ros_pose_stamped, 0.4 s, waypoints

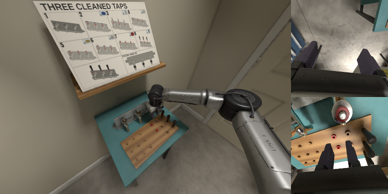R 576 -200 911, 1 0 -100, 23 -97 0, 30. L 356 353 1175, 0 0 -100, 0 -100 0, 94. Base. Head -19 44. Camera 238 -27 1420, 68 -23 -69, -32 -95 0
right_pose: {position: {x: 0.5764, y: -0.2003, z: 0.9107}, orientation: {x: 0.993, y: 0.114, z: 0.004, w: 0.001}}
right_gripper: {position: 0.0299}
left_pose: {position: {x: 0.3564, y: 0.3532, z: 1.1752}, orientation: {x: 1.000, y: 0.001, z: 0.000, w: 0.000}}
left_gripper: {position: 0.0940}
base: {forward: 0.0000, left: 0.0000, turn_left: 0.000}
head: {pan: -0.329, tilt: 0.767}

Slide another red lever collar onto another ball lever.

right_pose: {position: {x: 0.5097, y: -0.1995, z: 0.8551}, orientation: {x: 0.988, y: 0.152, z: 0.000, w: 0.000}}
left_pose: {position: {x: 0.3565, y: 0.3531, z: 1.1749}, orientation: {x: 1.000, y: 0.001, z: 0.000, w: 0.000}}
base: {forward: 0.0000, left: 0.0001, turn_left: 0.000}
